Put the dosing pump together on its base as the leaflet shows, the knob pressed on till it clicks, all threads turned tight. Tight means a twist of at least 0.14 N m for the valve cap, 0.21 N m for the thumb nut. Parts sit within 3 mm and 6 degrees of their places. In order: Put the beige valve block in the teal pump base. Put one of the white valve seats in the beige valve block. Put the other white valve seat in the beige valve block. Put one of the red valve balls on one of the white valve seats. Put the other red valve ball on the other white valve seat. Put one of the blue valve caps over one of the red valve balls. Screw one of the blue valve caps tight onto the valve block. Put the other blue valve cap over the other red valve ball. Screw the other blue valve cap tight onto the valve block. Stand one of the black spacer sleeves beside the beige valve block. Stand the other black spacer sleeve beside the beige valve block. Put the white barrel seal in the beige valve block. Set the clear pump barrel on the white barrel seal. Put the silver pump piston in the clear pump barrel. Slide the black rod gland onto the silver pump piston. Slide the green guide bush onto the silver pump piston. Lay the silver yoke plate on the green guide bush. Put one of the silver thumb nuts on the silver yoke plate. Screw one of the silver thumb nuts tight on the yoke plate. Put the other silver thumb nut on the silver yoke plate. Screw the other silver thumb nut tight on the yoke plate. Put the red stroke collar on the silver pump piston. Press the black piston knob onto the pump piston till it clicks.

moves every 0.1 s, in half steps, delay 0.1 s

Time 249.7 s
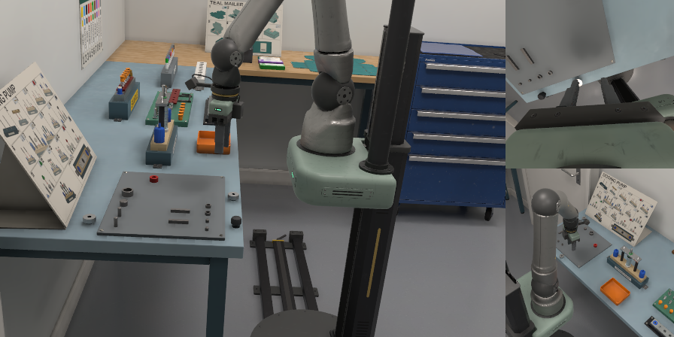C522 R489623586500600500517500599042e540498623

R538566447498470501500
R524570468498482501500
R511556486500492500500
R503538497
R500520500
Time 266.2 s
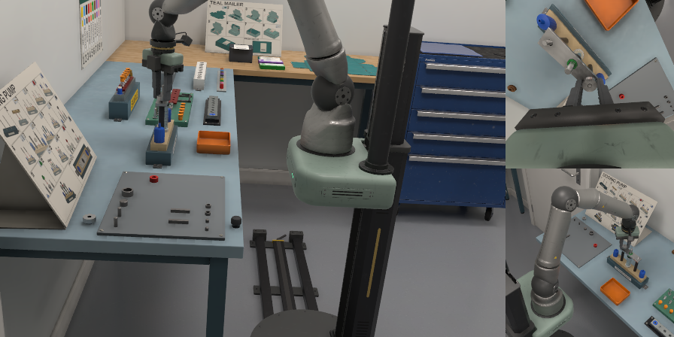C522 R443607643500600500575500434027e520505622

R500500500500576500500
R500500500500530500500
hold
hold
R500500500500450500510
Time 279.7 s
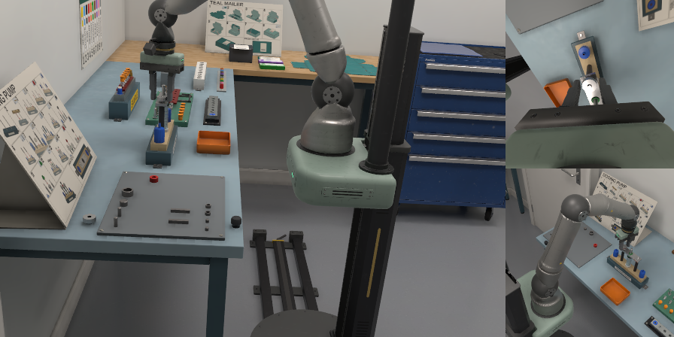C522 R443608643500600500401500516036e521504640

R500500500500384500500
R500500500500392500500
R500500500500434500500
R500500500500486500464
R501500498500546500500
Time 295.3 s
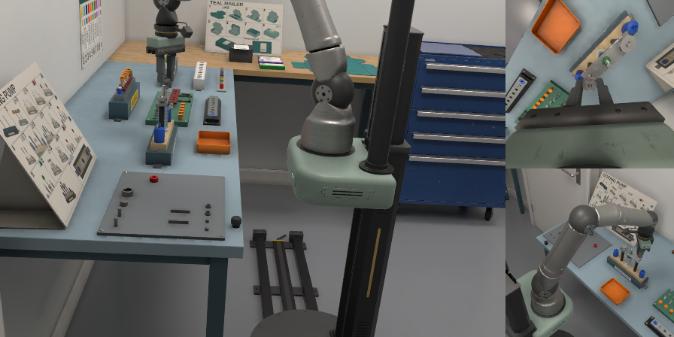C522 R442601666500600500439500421027e524505654

R500500500
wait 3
R498502501
R498506501
R498510501
R500510500
R500508500
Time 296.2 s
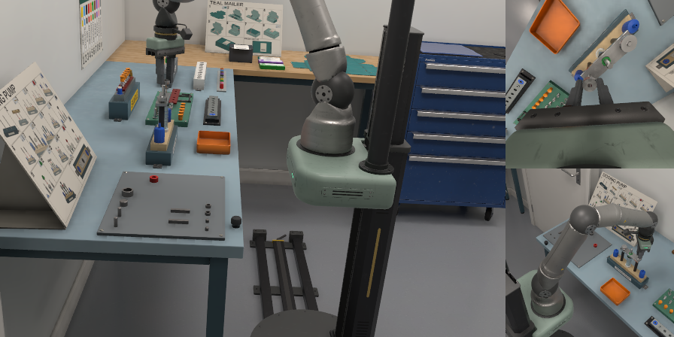C522 R442602667500600500439500421027e523505654

R500506500
R500508500
R500508500
R500510500
R500508500
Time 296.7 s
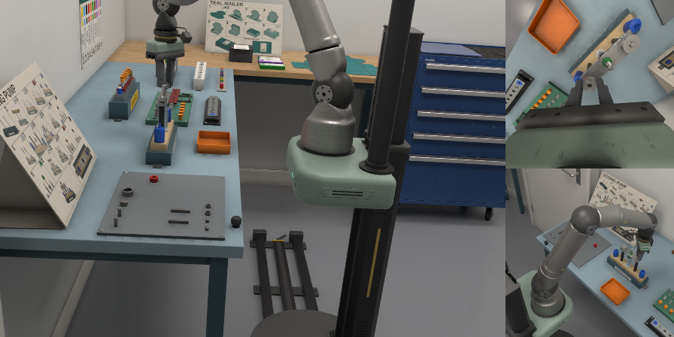C522 R442604667500600500439500421027e522506655

R500508500
R500510500
R500508500
hold
R500500500
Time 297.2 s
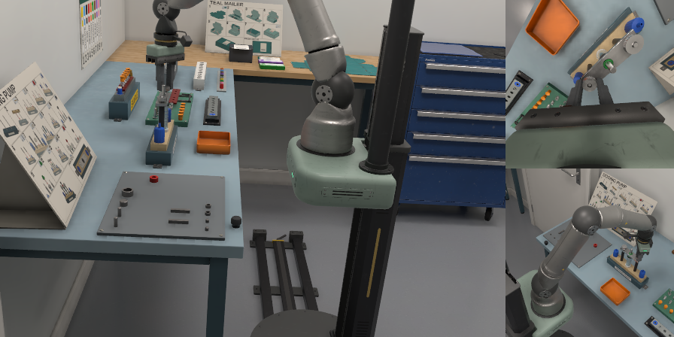C522 R442607667500600500439500421027e521506655

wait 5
R500500500502546499500
R500500500502592499500
R500500500502606499500
R498500501502606499500
R498500501500606500500
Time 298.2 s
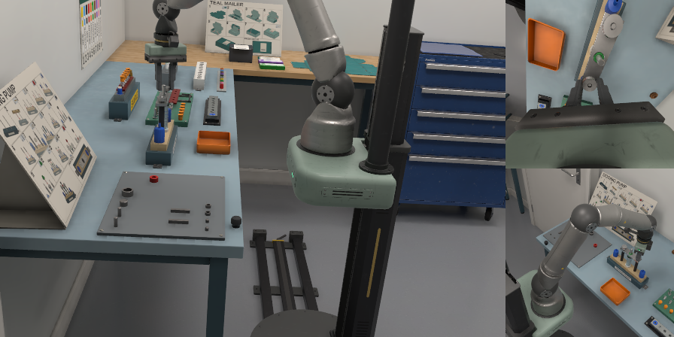C522 R442607667500600500407500464027e521506652

R498500501500606500500
R498500501502608499500
R498500501502608499500
R498500501500608500500
R498500501500606500500
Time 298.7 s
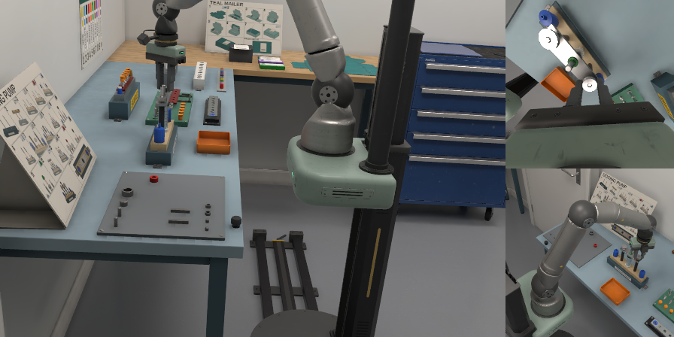C522 R442607667501600501421500561027e519505648

R498500501500606500500
R498500501500606500500
R498500501500606500500
R498500501500608500500
R498500501500608500500
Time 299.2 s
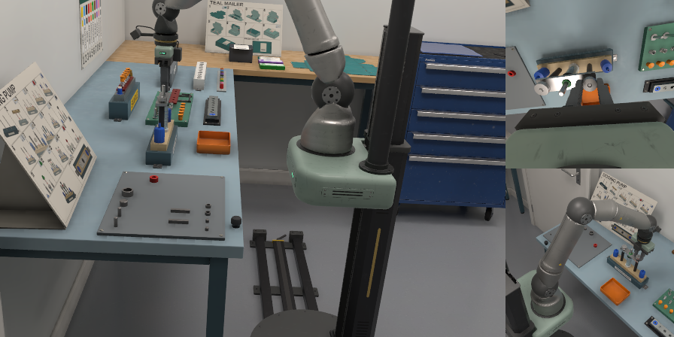C522 R442607667501600500511500599027e518506643

R498500501500606500500
R498500501500606500500
R498500501500608500500
R498500501502608499500
R498500501502606499500
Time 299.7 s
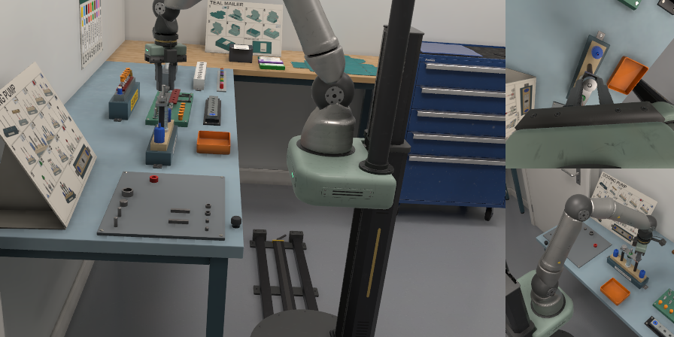C522 R442607666500600499586500551027e516506639

R498500501500606500500
R498500501500608500500
R498500501502608499500
R498500501502606499500
R498500501500606500500
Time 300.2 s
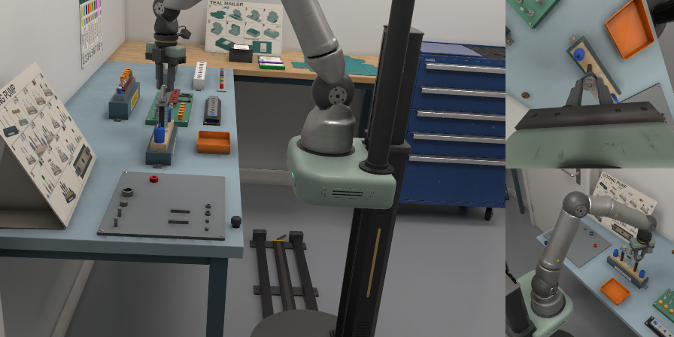C522 R442607666500600500582500443027e515507633

R498500501501600502500
R498500501500562500500
R500500500500520500500
hold
hold
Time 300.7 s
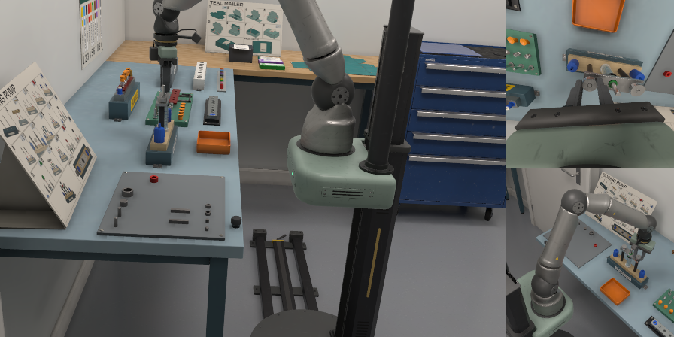C522 R442607667500600500528500404027e514507629

R498500501500500500510
R500500500500500500508
hold
R500500500
R500500500500472500500
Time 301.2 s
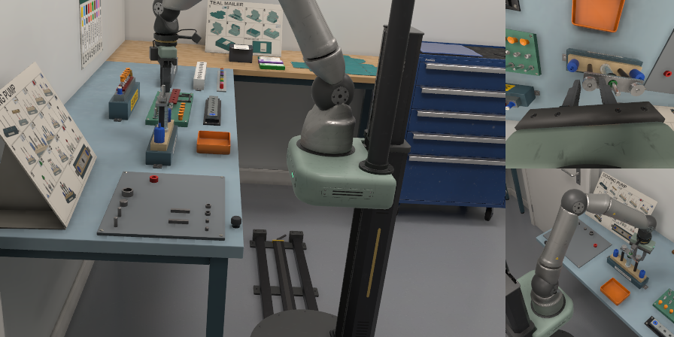C522 R442607667500600500528500404035e513508629

R500502500500426500500
R501500502500396500500
R500500500500386500500
R500500500500384500500
R500500500500384500500
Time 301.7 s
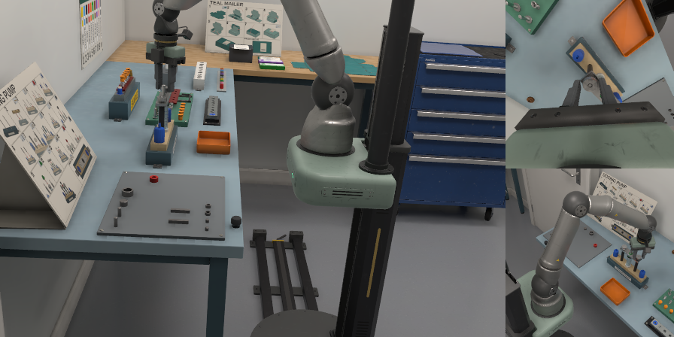C522 R442607667500600500589500455035e515507633

R500500500500384500500
R500500500500384500500
R500500500500384500500
R500498500500384500500
R500500500500384500500
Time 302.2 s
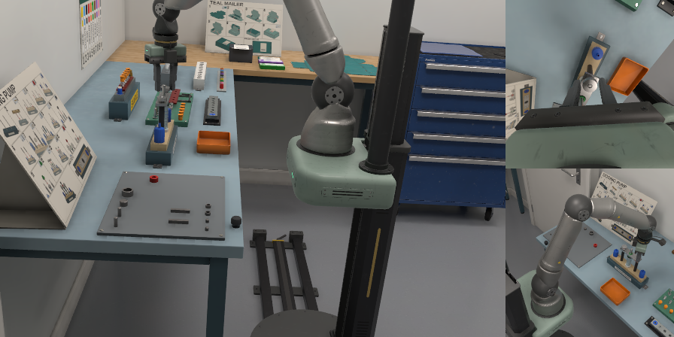C522 R442607667500600500586500551035e517506639

R500500500500386500500
R500500500499386498500
R499500498500384500500
R500502500500384500500
R500500500500384500500
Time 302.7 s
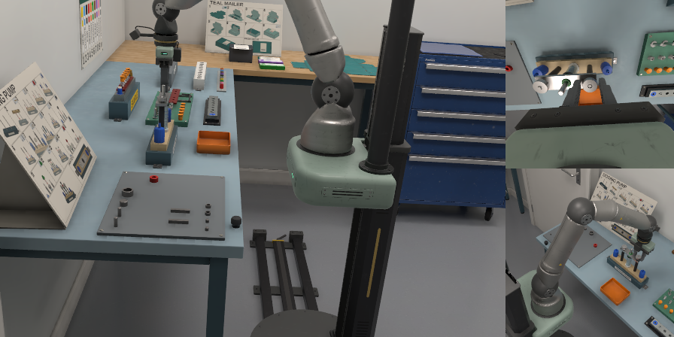C522 R442607667500600500493500600035e518505644

R500500500500384500500
R500500500500384500500
R500500500500384500500
R500500500500384500500
R502500499500384500500
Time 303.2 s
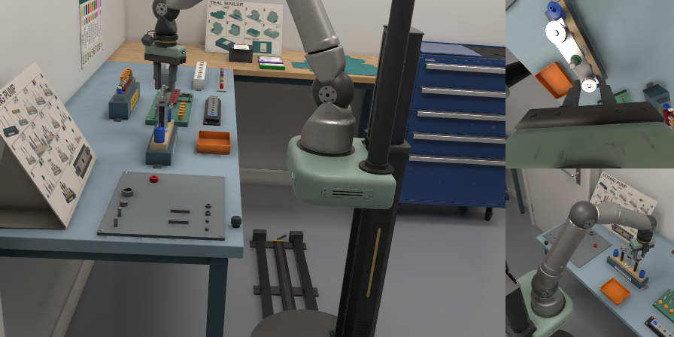C522 R442607666500600500404500527035e520506649

R500500500500384500500
R500500500500386500500
R500500500500384500500
R500500500500410500500
R500500500500458500500
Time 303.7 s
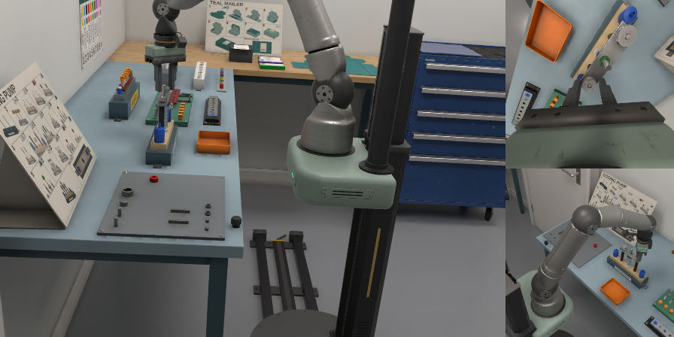C522 R442607666500600500431500427035e521506654

R500500500500516500465
R500500500500574500500
R498500501501608502500
R498500501501616502500
R498500501500616500500
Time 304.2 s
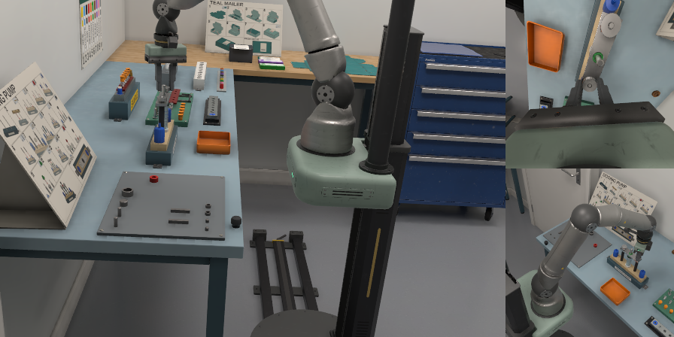C522 R442607667500600500405500469027e521506653

R498500501500616500500
R498500501500616500500
R498500501500616500500
R498500501500616500500
R498500501500616500500
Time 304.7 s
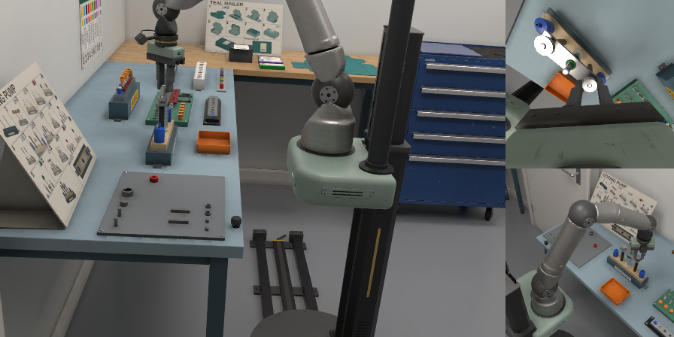C522 R442607667500600500422500563027e519506648

R498500501500616500500
R498500501500616500500
R498500501500616500500
R498500501500616500500
R498500501500616500500
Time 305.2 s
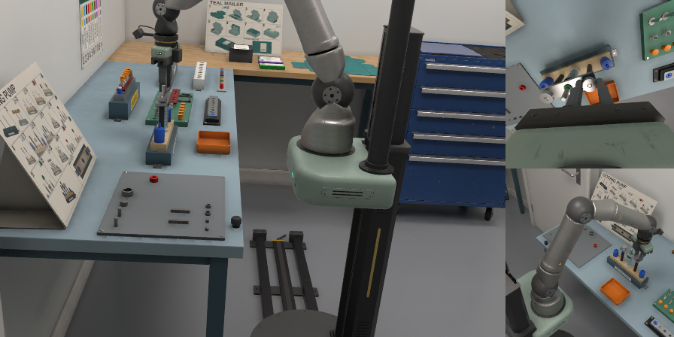C522 R442607667500600500533500595027e518506643

R498500501500616500500
R498500501500616500500
R498500501500616500500
R498500501500616500500
R498500501500616500500
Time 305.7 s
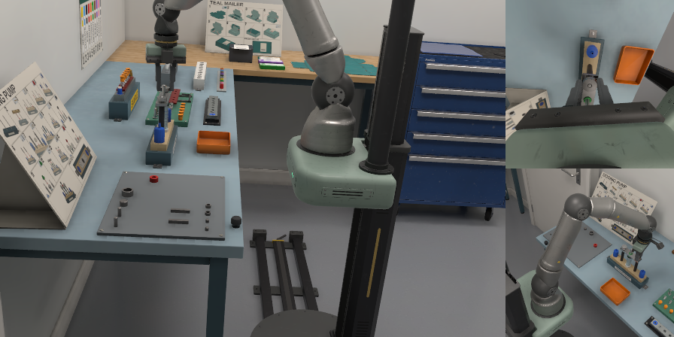C522 R442607667500600500599500513027e516506638

R498500501500616500500
R498500501500616500500
R498500501500616500500
R500500500500616500500
R500500500500590500500
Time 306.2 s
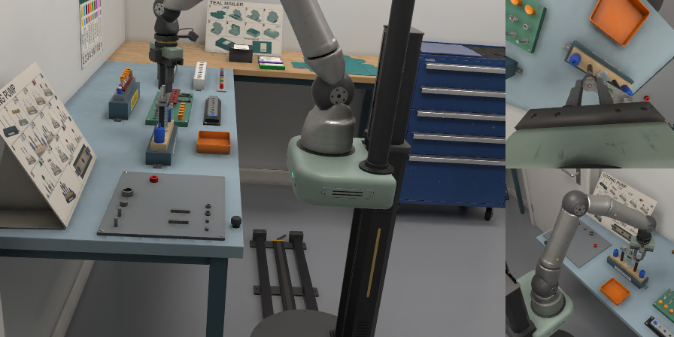C522 R442607667499600500555500417027e514507632

R500500500499542498500
hold
R498500501500502500500
hold
hold
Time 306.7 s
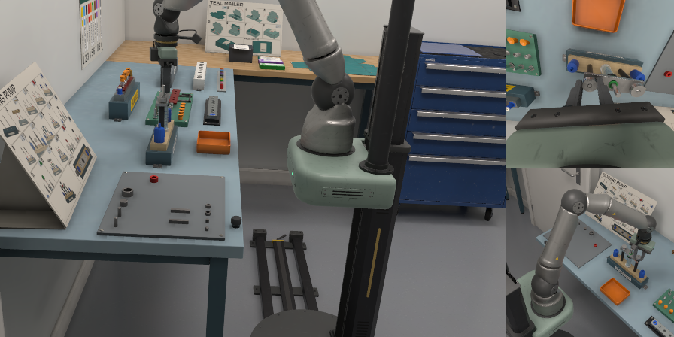C522 R442607667500600500528500404027e513508629

R498500501500450500510
R498500501500400500508
R500500500500384500500
R500500500500384500500
R500500500500384500500
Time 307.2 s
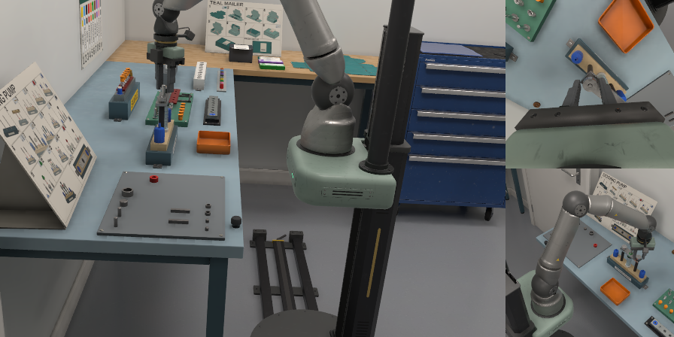C522 R442607667500600500577500436035e515507633

R500500500500384500500
R500500500500384500500
R500500500499384498500
R500500500499386498500
R500500500498384501500
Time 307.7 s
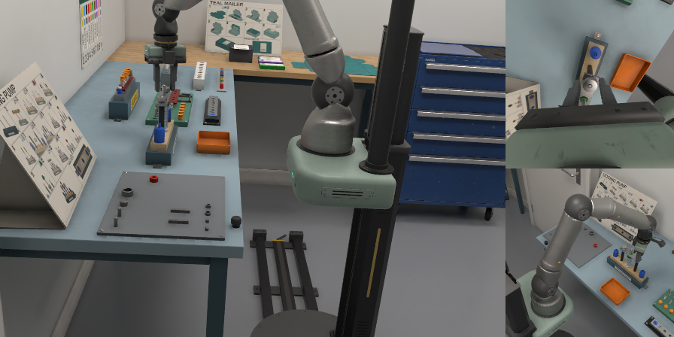C522 R442608667500600500586499551035e516506639

R500500500500384500500
R500500500500384500500
R499500498500384500500
R500500500500384500500
R500500500500384500500
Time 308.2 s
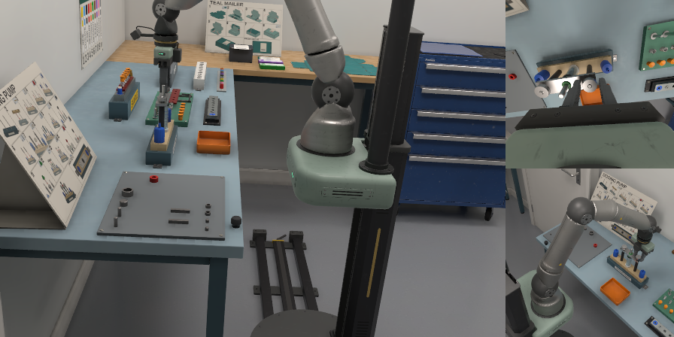C522 R442607667500600500493500600035e518506644

R500500500500384500500
R502500499500384500500
R502500499500386500500
R500500500500384500500
R500500500500384500500
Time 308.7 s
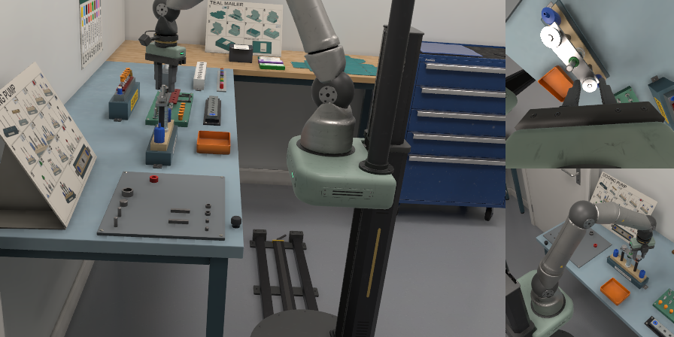C522 R442607667500600500407500537035e519506649

R500500500500386500500
R500500500500384500500
R500500500500384500500
R500500500500392500500
R500500500500434500500
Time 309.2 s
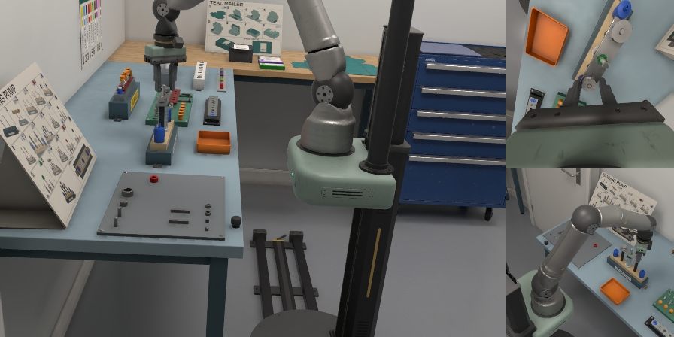C522 R442607666500600500425500434035e521506654

R500500500500486500465
R500500500500546500500
R500500500500594500500
R498500501500612500500
R498500501500616500500
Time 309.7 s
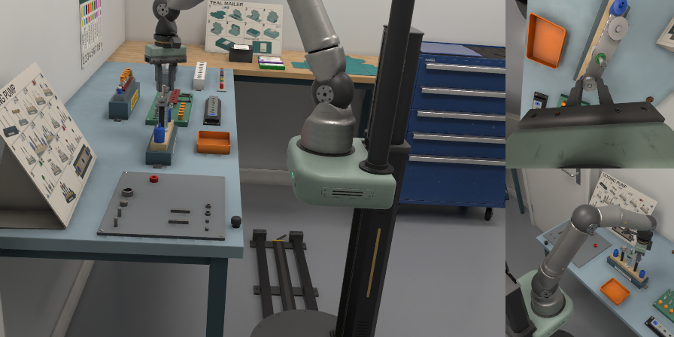C522 R442607667500600500409500458027e521506654

R498500501500618500500
R498500501500616500500
R498500501500616500500
R498500501500616500500
R498500501500614500500
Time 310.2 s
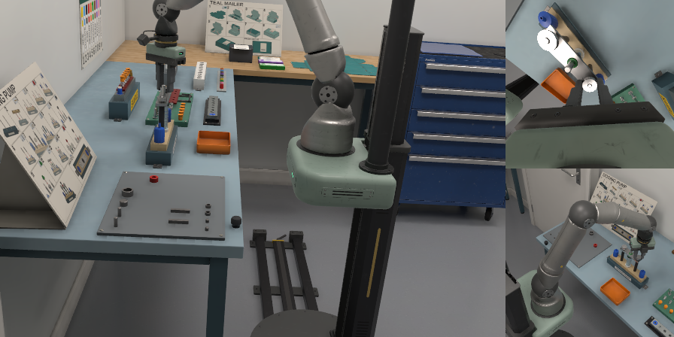C522 R442608667500600500423500563027e519506648

R498500501500616500500
R498500501500616500500
R498500501500616500500
R498500501500616500500
R498500501500616500500
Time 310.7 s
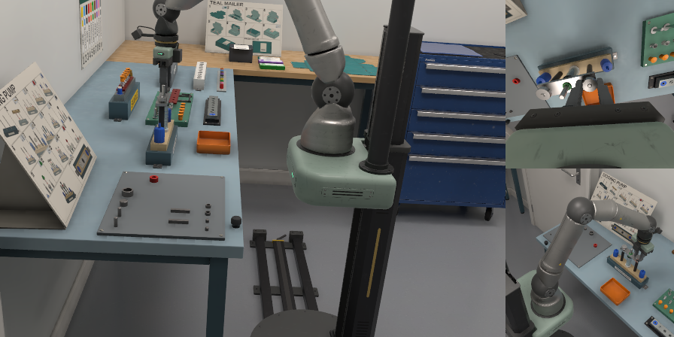C522 R442608667500600500522500598027e518506643

R498500501500616500500
R498500501500616500500
R498500501500616500500
R498500501500616500500
R498500501500616500500
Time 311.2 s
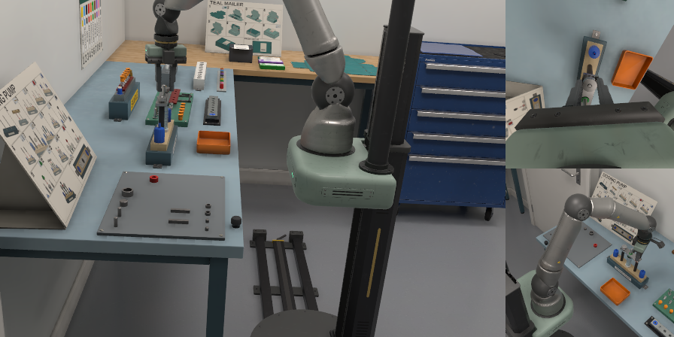C522 R442608667500600500597500524027e516506638

R498500501500616500500
R498500501500616500500
R498500501500616500500
R500500500500616500500
R500500500500608500500
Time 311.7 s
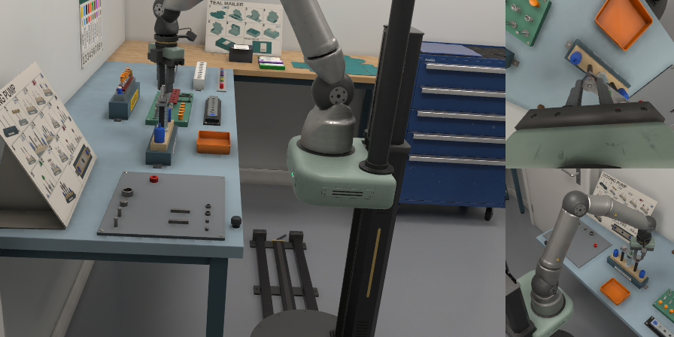C522 R442608667500600500564500423027e514507632

R500500500500566500500
R500500500500524500500
hold
hold
R498500501500450500510
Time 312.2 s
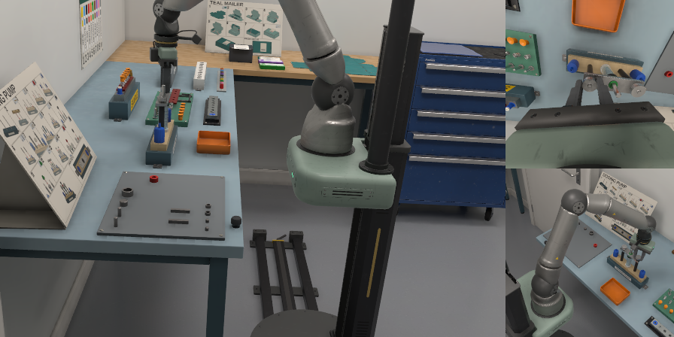C522 R442608667500600500528500404027e513508629

R498500501500400500508
R498500501500384500500
R500500500500384500500
R500500500500384500500
R500500500500384500500
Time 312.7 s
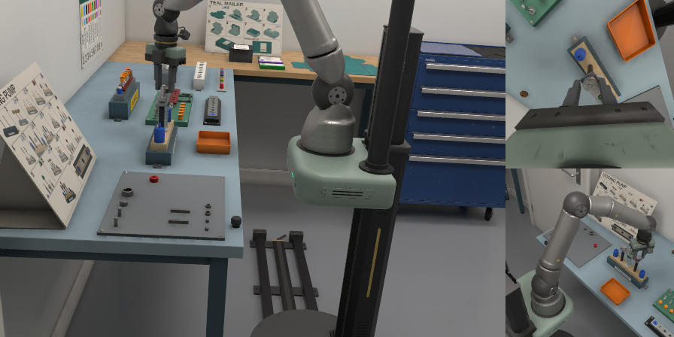C522 R442608667500600500589500455035e515507634

R500500500500384500500
R502500499500384500500
R500500500499384498500
R500500500500384500500
R500500500500386500500
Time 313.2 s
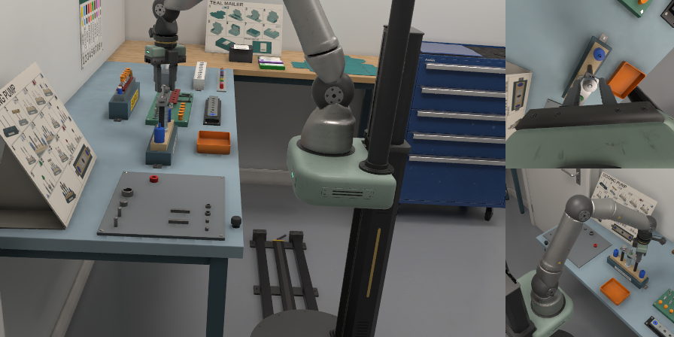C522 R442608667500600500573500569035e517506640

R500498500500386500500
R499500498500384500500
R500500500500384500500
R500500500500384500500
R500500500500384500500
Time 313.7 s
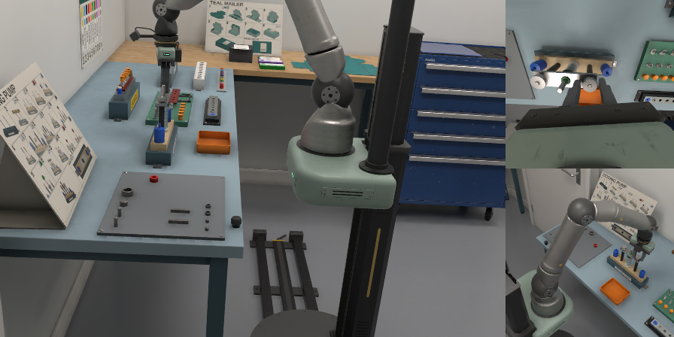C522 R442608667500600500482500598035e518506645

R500500500500384500500
R500500500500384500500
R500502500500386500500
R500500500500386500500
R500500500500384500500
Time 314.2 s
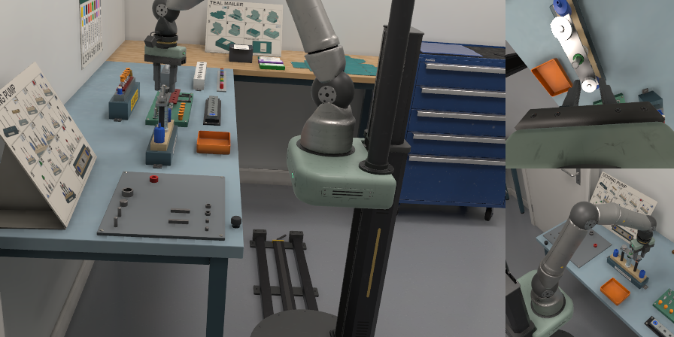C522 R442608667500600500401500517035e519506650

R500500500500384500500
R502500499500384500500
R500500500500392500500
R500500500500434500500
R500500500500486500465
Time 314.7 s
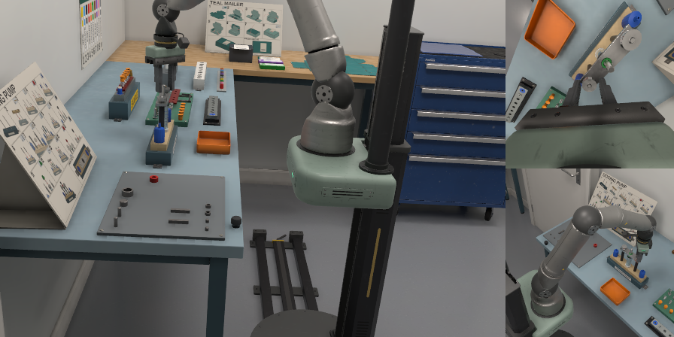C522 R442608667500600500436500423035e521506655

R500500500500546500500
R500500500501594502500
R500500500501614502500
R500500500498616501500
R498500501498614501500
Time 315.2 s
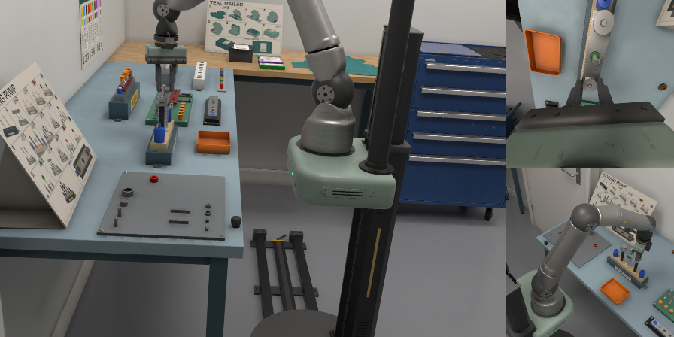C522 R442608667500600500402500479027e520506652

R498500501500616500500
R498500501500616500500
R498500501500616500500
R498500501500616500500
R498500501500616500500
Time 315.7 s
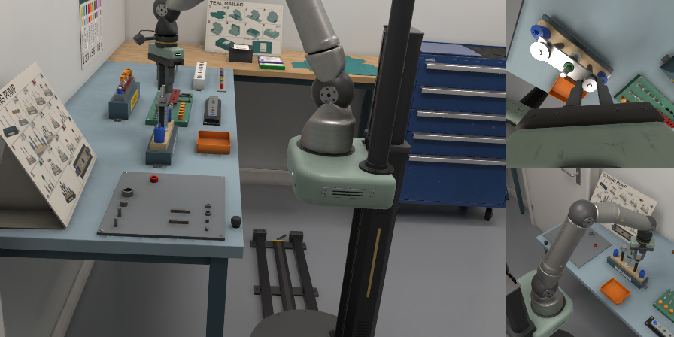C522 R442608667500600500438500579027e519506647

R498500501500616500500
R498500501500616500500
R498500501500616500500
R498500501500616500500
R498500501500616500500
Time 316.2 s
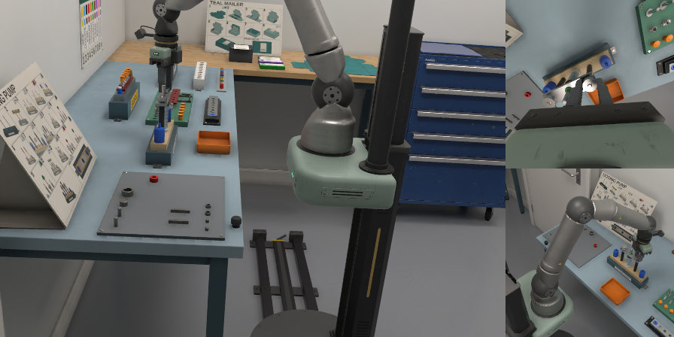C522 R442608667500600500543500590027e518506642

R498500501500616500500
R498500501500616500500
R498500501500616500500
R498500501500614500500
R498500501500616500500
